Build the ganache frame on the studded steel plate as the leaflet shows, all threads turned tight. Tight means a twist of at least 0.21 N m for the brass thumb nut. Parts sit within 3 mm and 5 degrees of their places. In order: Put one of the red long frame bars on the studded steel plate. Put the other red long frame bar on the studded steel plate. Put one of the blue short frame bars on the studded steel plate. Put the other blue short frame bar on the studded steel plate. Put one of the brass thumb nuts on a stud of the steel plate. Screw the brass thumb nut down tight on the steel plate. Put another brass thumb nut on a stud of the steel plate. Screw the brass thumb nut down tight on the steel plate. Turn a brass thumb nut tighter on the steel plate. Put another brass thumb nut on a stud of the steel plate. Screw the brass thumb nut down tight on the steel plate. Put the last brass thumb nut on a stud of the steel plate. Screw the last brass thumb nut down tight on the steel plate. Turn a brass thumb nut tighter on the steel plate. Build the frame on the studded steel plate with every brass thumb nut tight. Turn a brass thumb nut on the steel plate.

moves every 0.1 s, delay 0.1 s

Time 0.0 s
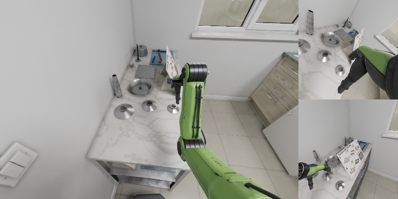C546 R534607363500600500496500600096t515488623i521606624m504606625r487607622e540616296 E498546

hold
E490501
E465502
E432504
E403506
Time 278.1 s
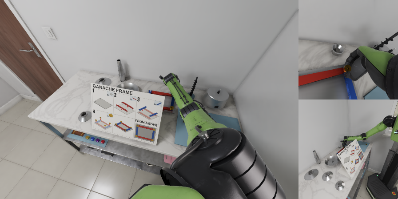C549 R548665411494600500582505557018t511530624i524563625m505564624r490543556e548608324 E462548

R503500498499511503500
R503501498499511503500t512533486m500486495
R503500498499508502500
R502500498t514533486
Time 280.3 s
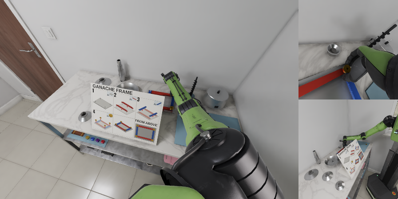C549 R549665411489599501590509543035t515521624i524572625m506572625r490540566e545606327 E462548

R499500500500490497500
R499500500500487496500
R499500500500485495500
R499500500501485495500
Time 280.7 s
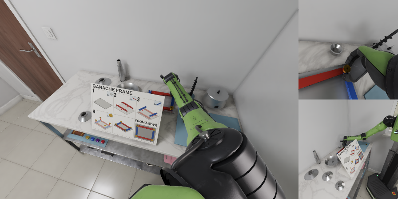C549 R548665411494600500583505556035t515521624i524572625m506572625r490540566e547608325 E462548

R499500500501485495500
R499500500501485494500
R499500500501485494500
R498500500501484494500
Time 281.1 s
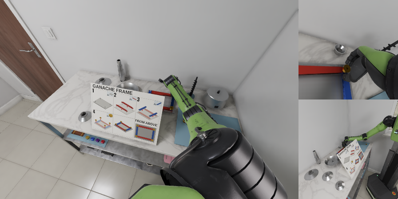C549 R549665411502600501568498574035t515521624i524572625m506572625r490540566e551611321 E462548

R498501499501484494500
R499501499501490496500
Rt499500500
hold
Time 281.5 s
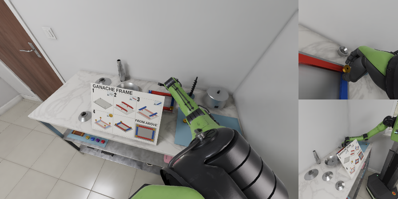C549 R548665411509600503553492584035t516522624i524572625m506572625r490540566e554612318 E462548

hold
Rt499504500i500495500m500495500
hold
Ri500495500m500495500
Rt500505500i500494500m500495500
R502502500i500495500m500495500
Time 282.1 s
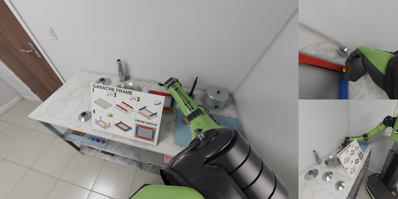C549 R548665412509600503553492585028t515524624i524567625m506567625r490540566e554612318 E462548

Rt500505500i500494500m500494500
Rt500505500i499500500m500500499
Rt500508498i499495498m500496498
Rt501521493i498489496m500490495r500500497
Rt503532487i498482494m499484493
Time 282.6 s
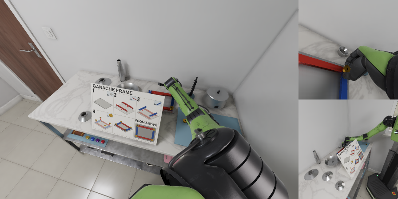C549 R548665412509600503553492585023t515526625i524564626m506564625r490540566e554612319 E462548

Rt503534486i497482493m499483492r500500497
Ri497482493r500500497
Ri496482493r500500497
hold
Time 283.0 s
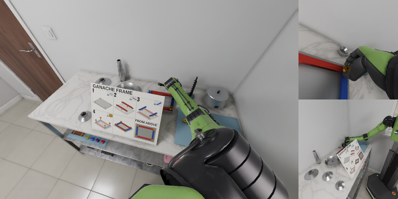C549 R548665412509600503553492585019t516529624i524563625m505562625r490540562e554612318 E462548

Rr500500497
R502502499499502501500
R502502499499506502500
R502502499499508503500i497481493r500501498
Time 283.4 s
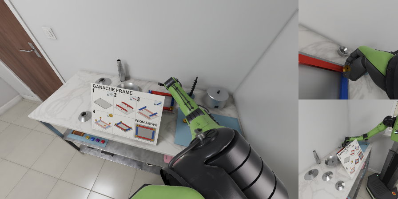C549 R548665412508600503555493583019t516529624i524563625m505562625r490540559e554612319 E462548

R502501499499509503500
R502501499499509503500
R502502499499509503500m500485493r500501499
R502501499499509503500
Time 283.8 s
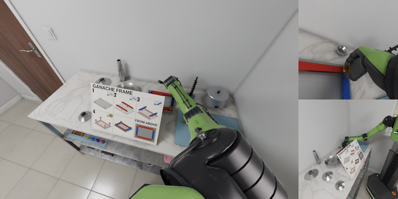C549 R548665411504600501565497576018t514529624i524562625m505562624r490541557e552611320 E462548

R502501499499509503500
R502501498500507502500t506533486r500501499
R501501498
hold
